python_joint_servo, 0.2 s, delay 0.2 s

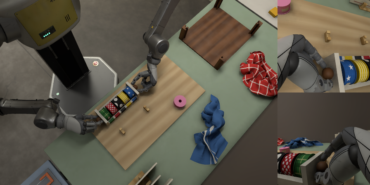R joints -7 40 -35 124 2 -13 68, 490 -125 59, 31 77 -56, 87 1 49, 16, tips 15 28 134, 17 73 136, 7 46 80, -11 43 71. L joints 69 70 -110 124 26 -12 140, 493 121 55, -33 -78 -54, -85 0 53, 16, tips 15 -28 134, 17 -74 136, 7 -48 79, -11 -43 71. Torso joints 760. Base. Camera 798 -164 1093, -25 24 -94, 69 72 0
right.servo_j([-0.121, 0.698, -0.605, 2.171, 0.036, -0.219, 1.189])
right.gripper.move(0.016)
right.move_thumb(0.015, 0.028, 0.134)
right.move_index(0.017, 0.073, 0.136)
right.move_middle(0.007, 0.046, 0.080)
right.move_ring(-0.011, 0.043, 0.071)
left.servo_j([1.210, 1.222, -1.928, 2.168, 0.450, -0.213, 2.443])
left.gripper.move(0.016)
left.move_thumb(0.015, -0.028, 0.134)
left.move_index(0.017, -0.074, 0.136)
left.move_middle(0.007, -0.048, 0.079)
left.move_ring(-0.011, -0.043, 0.071)
torso.move(0.760)
base.move(0.000, 0.000, 0.000)

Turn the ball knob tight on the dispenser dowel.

right.servo_j([-0.166, 0.630, -0.574, 2.110, -0.029, -0.063, 1.097])
right.move_middle(0.007, 0.047, 0.080)
right.move_ring(-0.011, 0.044, 0.071)
left.servo_j([1.439, 1.155, -2.168, 2.135, 0.681, -0.085, 2.414])
left.move_thumb(0.015, -0.027, 0.135)
left.move_index(0.017, -0.073, 0.136)
left.move_middle(0.007, -0.047, 0.080)
left.move_ring(-0.011, -0.044, 0.071)
